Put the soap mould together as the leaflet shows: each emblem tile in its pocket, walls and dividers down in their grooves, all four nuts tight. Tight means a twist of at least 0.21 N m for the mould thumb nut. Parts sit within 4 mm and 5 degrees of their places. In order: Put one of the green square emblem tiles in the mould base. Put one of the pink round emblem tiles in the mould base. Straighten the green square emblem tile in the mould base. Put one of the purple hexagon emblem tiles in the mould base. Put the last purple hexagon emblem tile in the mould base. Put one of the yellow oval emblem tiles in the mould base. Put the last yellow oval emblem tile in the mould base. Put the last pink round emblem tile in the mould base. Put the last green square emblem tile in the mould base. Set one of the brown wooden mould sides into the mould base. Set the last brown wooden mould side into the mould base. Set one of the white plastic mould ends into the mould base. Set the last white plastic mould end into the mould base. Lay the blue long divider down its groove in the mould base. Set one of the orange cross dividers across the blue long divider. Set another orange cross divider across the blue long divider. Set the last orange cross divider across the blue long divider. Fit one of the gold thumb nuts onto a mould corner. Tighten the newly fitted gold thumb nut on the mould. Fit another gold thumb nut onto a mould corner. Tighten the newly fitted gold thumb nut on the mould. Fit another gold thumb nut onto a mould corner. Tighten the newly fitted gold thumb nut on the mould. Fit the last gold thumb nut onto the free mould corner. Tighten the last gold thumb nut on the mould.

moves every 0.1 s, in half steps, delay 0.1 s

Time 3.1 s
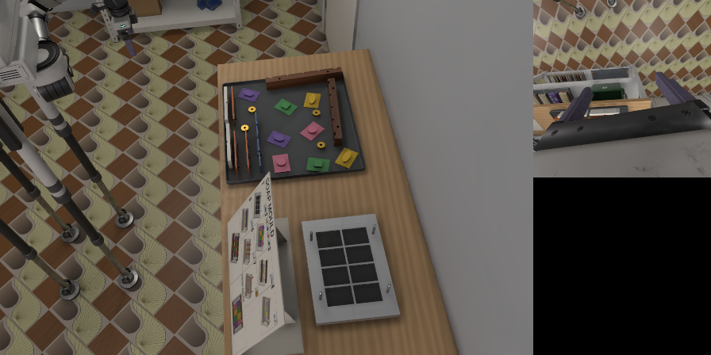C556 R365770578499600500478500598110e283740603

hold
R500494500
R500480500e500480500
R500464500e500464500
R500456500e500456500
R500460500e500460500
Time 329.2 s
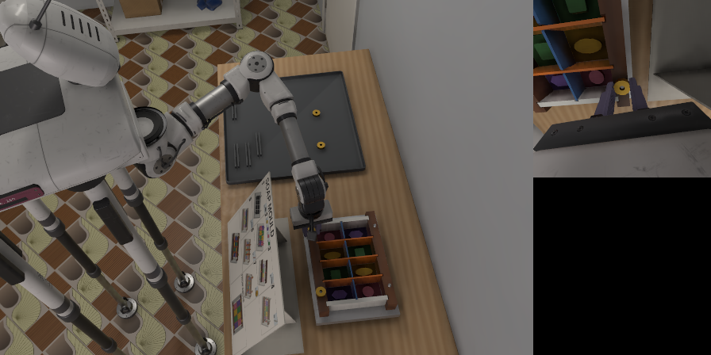C556 R511818414501600500402501480025e478729494

hold
R500500500500498500514
R500500500500498500510
hold
hold
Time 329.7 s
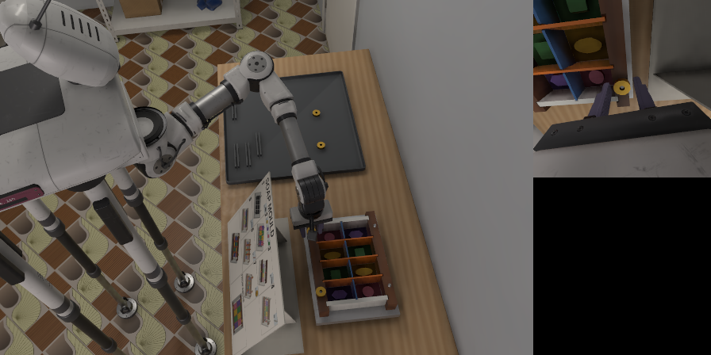C556 R511818414501600500402501479039e478729494

hold
hold
R500494500
R500486500
R499474504500500500505
R501462511
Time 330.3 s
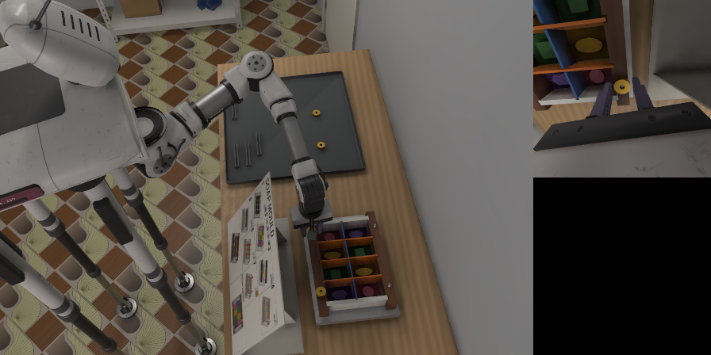C556 R511816414501600500402501479035e478729494

R504462527500498500500
R507476547
R510490569500496500500
R513496591500494500500
R517500605500494500500
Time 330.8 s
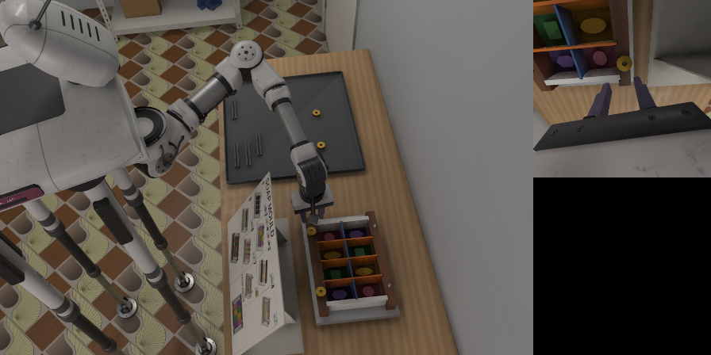C556 R512809424501600500403501477040e471724501

R518500610500494500500
R517500611502494501500
R515500611502494501500
R515500611500494500500
R515500611500494500500
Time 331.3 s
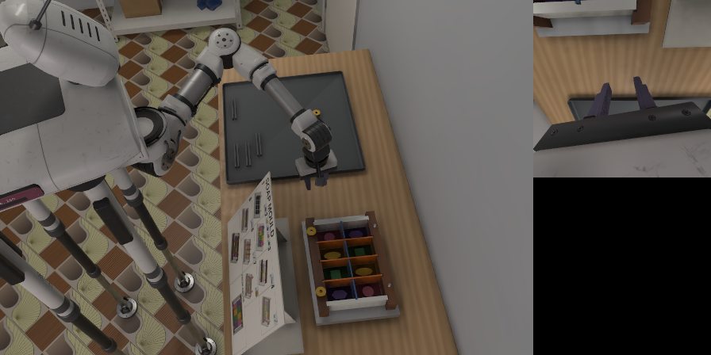C556 R517809453501600500404501472040e454724514

R517500611502494501500
R517502611502492501500
R516510609500492500500
R514522608500494500500
R515538600500494500500
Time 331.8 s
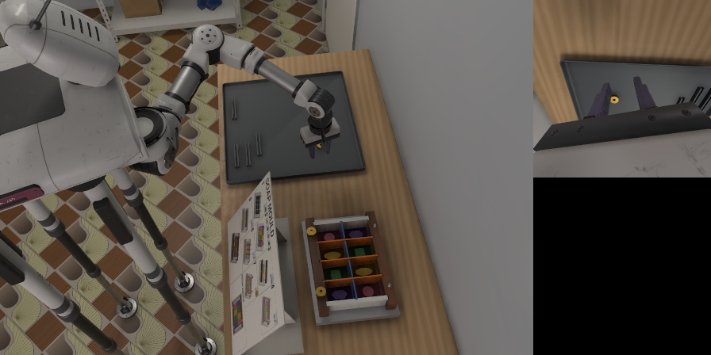C556 R521810483500600500406500466040e442726520

R513556587
R510566569503496499500
R509564549
R505548529
R501530515
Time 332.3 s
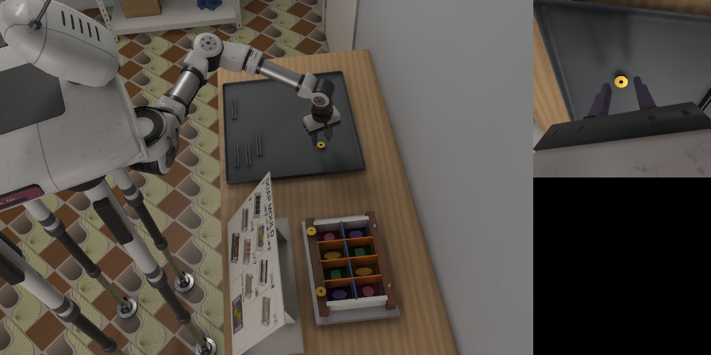C556 R525824504500600500408500462040e441736522

R500514506500500500500
hold
hold
hold
R502500501
hold
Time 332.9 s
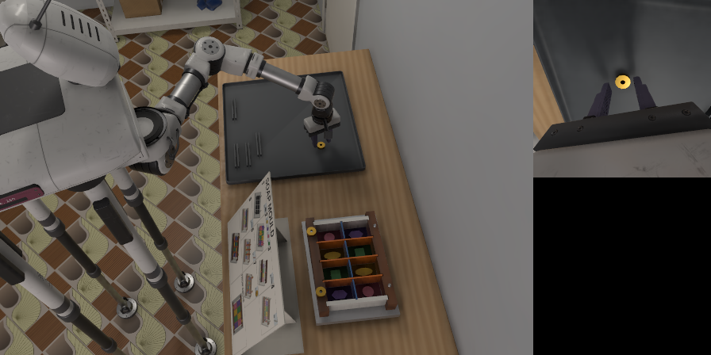C556 R525828506500600500408500462040e441738522

R500500500
hold
hold
R498502499500504500500
R498504499500508500500
R498512499500512500500
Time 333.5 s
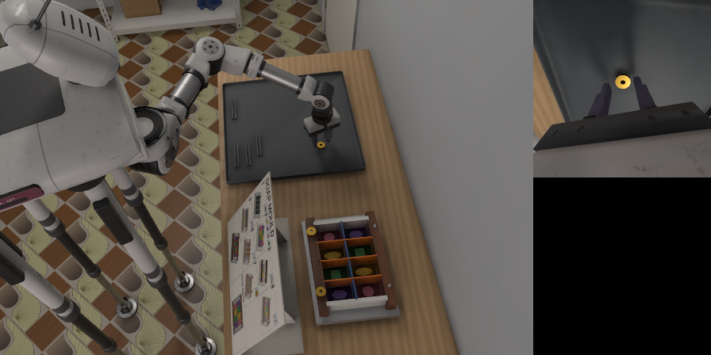C556 R525828506500600500407500464040e441738522

R498520499500512500500
R498522499500508500500
R499516502
R500508500
hold
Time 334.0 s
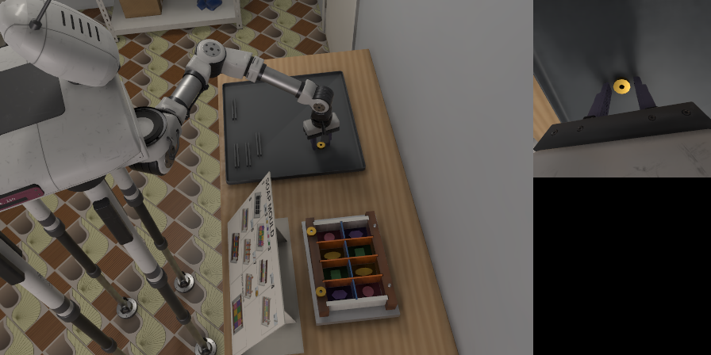C556 R524833506500600500405500470040e441741522

hold
R500500500500500500479
hold
hold
hold
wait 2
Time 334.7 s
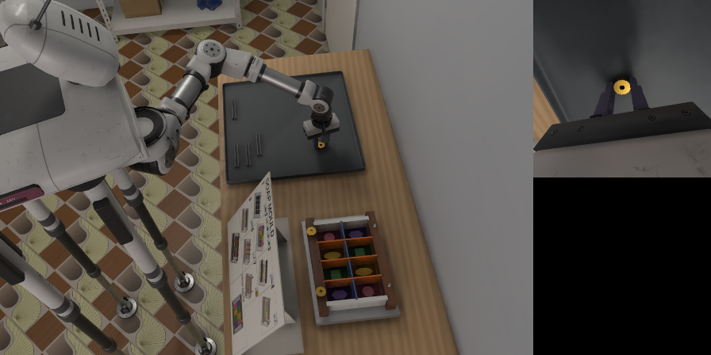C556 R524833506500600500405500470026e441741522

hold
R500500500500500500493
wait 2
R500494500
R500484500
R501464496
R503444491
R508426475500498500500
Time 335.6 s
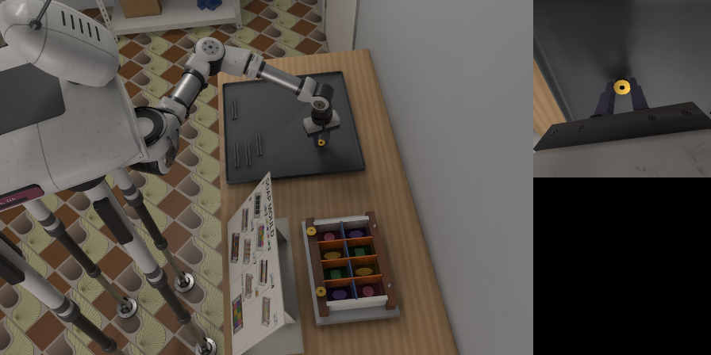C556 R525828505500600500405500470026e441739522

R517420457499494502500
R526428435499492502500
R532442420500492500500
R533464408500492500500
R537482403500490500500
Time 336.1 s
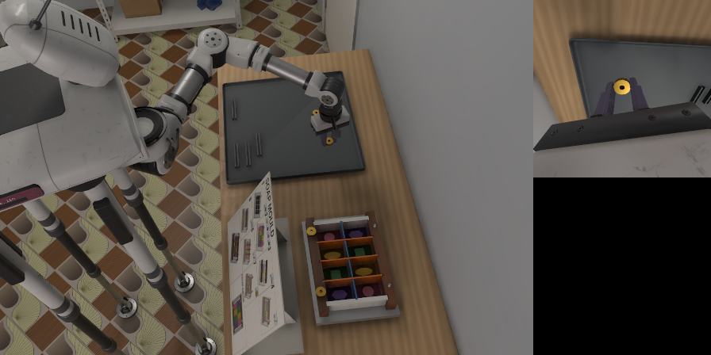C556 R530809490500600500406500465026e446728519

R541494400500490500500
R538498401500490500500
R538500401500490500500
R538500401498490499500
R538500401498492499500
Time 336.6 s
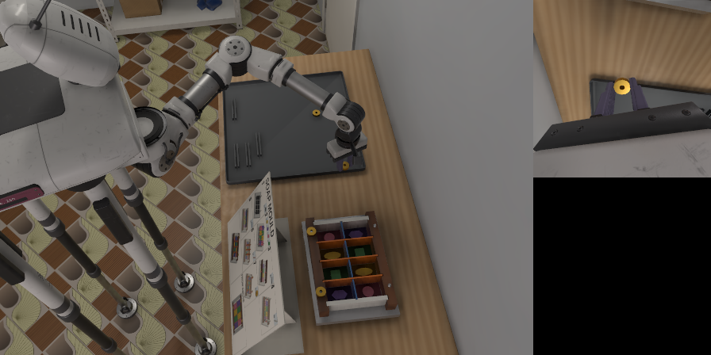C556 R541808463499600501410500456026e463727508

R537500403500492500500
R537500403500490500500
R538500401500490500500
R537500405500490500500
R532500412500492500500
